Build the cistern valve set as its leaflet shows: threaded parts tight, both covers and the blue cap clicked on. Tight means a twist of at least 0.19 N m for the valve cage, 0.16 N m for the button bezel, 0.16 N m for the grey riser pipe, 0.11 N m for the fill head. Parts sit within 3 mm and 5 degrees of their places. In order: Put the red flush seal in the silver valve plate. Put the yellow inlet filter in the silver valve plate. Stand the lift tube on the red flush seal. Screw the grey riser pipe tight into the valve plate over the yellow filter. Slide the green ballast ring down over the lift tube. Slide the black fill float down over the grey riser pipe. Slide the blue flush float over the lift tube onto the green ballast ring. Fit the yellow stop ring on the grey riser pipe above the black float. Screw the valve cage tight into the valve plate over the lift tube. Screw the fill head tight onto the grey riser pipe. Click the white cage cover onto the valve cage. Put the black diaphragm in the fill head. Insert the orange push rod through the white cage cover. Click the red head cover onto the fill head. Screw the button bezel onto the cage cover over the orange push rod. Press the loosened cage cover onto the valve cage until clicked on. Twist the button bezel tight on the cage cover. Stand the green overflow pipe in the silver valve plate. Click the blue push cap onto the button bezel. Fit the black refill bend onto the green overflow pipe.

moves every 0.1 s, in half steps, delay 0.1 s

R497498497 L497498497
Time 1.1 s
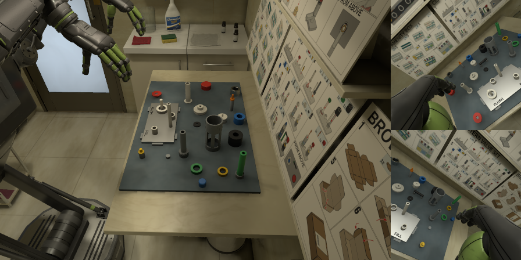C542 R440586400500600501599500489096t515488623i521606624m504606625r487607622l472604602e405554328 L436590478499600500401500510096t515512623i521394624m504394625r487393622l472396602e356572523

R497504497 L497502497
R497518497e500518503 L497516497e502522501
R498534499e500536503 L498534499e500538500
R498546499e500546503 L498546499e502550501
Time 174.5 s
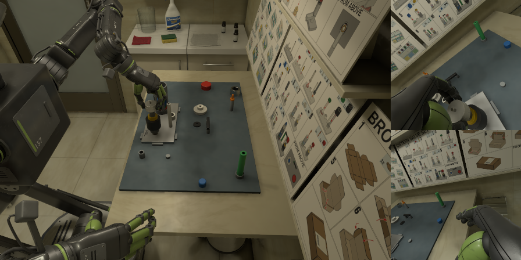C542 R462625317501557582600500498096t515488623i521606624m504606625r487607622l472604602e365607255 L461632425500600501401499517032t515478625i523431625m506430625r490460561l479461555e414580505

L499498502498590499500
L500498500500588500500r500499498l500499498
L500498500500588500500
L500498500498588499500e523554503
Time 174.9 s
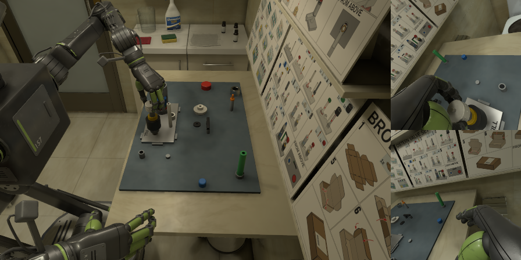C542 R462625317502557582600500498096t515488623i521606624m504606625r487607622l472604602e365607255 L461633425499600502434498575032t515478624i523431625m506430625r491460558l479459553e411589510

L499500502498592499500r499499499l500499498
L499500502500596500500
L500498500502598501500
L498498499502600501500r500499499
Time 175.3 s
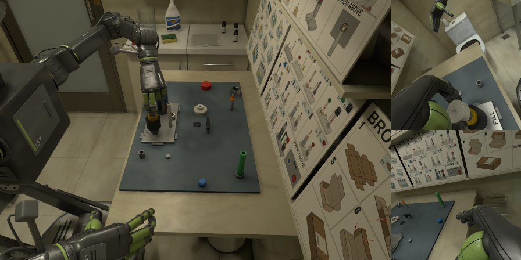C542 R462625317502557582600500498096t515488623i521606624m504606625r487607622l472604602e365607255 L461633425500600501498499600032t515478624i523431625m506430625r490459557l478458551e420597506

L497498500500602500500e566506443
L497498500500602500500
L497498500502602501500e561494431
L497498500502586501500
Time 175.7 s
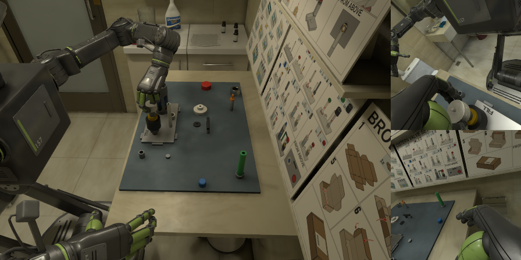C542 R462625317501557582600500498096t515488623i521606624m504606625r487607622l472604602e365607255 L461633425500600500567500574032t515478624i523431625m506430625r490458556l478458551e433598494

L497498500503546500500e527490463
L497498500503514500500
Lt498488498r500499500
hold
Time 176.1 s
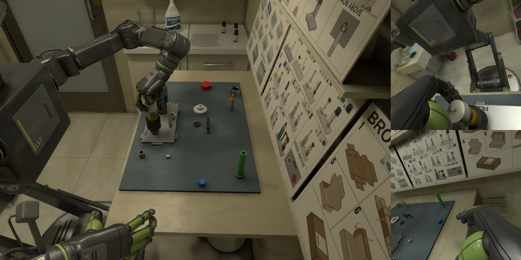C542 R462625317501557582600500498096t515488623i521606624m504606625r487607622l472604602e365607255 L461633425499600500586500551032t516478624i524431625m506430625r490458556l478458550e437597490

L497498500501512498500t499493499i500503499m500503499
L496498499501536498500t500499500i500501500m500501500r500501500
Lt501502500i500498500m500498500
L496498499503472500500t500503500i500496500m500496500e485494519
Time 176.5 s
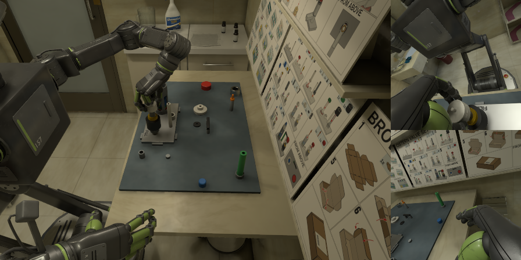C542 R462625317501557582600500498096t515488623i521606624m504606625r487607622l472604602e365607255 L460633425500600501593500538034t516479625i524431625m506430625r490458556l478458550e439597486

L496496502501420498500t500505500i500493500m500493500r500500501l500501501
L496496505500398500500i500494500r500501502l501503503e444498570
L498498506500394500500t500503499r500501506l500501504
L497498503500394500500t500500499r500501505l500501503e429490566
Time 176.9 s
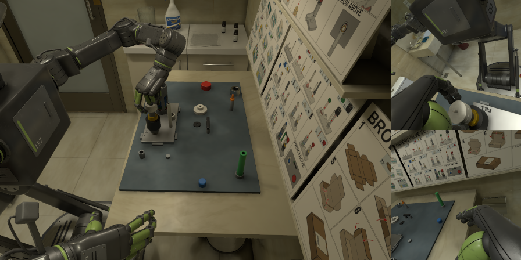C542 R462625317502557582600500498096t515488623i521606624m504606625r487607622l472604602e365607255 L460633424500600502557499582045t516484625i524424625m506424625r490459558l479460552e428596499

L499498502498394499500t500499500l500501506
L500498500498396499500r500500502
L500498500498400499500r500500502e442478533
L499498502498406499500r500500502
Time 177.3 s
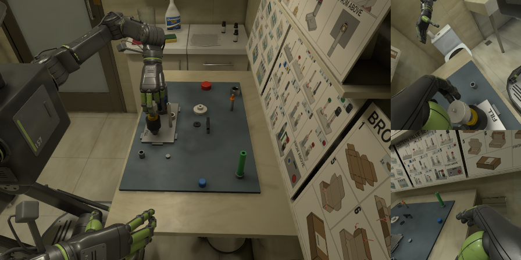C542 R462625317501557582600500498096t515488623i521606624m504606625r487607622l472604602e365607255 L461633424500600502482498598045t515484624i524423625m506423625r490459563l478461558e414593509

L499498502500410500500r500500502
L499498502500412500500r500500502
L500498500500412500500l500500501e500460487
L500500500500410500500
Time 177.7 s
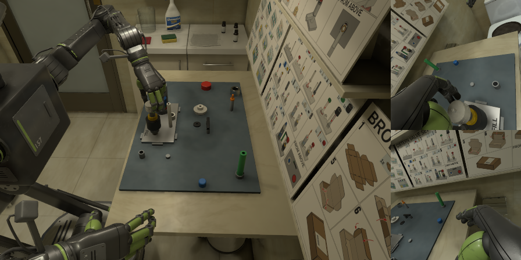C542 R462625317501557582600500498096t515488623i521606624m504606625r487607622l472604602e365607255 L461632425500600502424499565045t515483625i524423625m506423625r490460565l478461559e411586509

L502498501500406500500
L502498501500416497500e533446450
L502498501501452498500
hold
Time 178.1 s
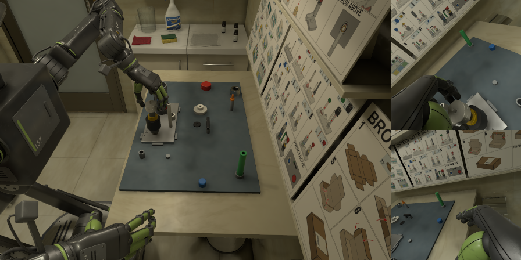C542 R462625317501557582600500498096t515488623i521606624m504606625r487607622l472604602e365607255 L461632425501600501401501513045t515483625i524423625m506423625r490459566l478461560e415578502

L497498503500498500500
hold
hold
L499500502499454502500t500495500i500505500m500505500
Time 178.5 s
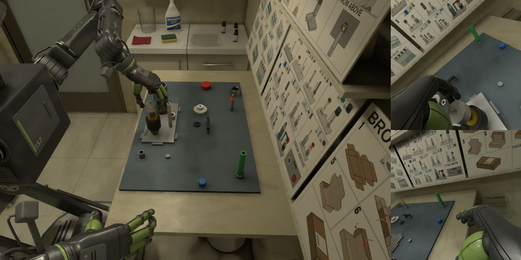C542 R462625317501557582600500498096t515488623i521606624m504606625r487607622l472604602e365607255 L461632425501600501400501506045t515483625i524423625m506423625r490459566l478461560e416576501

L500500503499410502500e544444420
L502498501502394501500t499495500i500505500m500505500
L502498501503390500500t499495500i500505500m500505500
L499500502503390500500t500500499i500505500m500505500e538460399
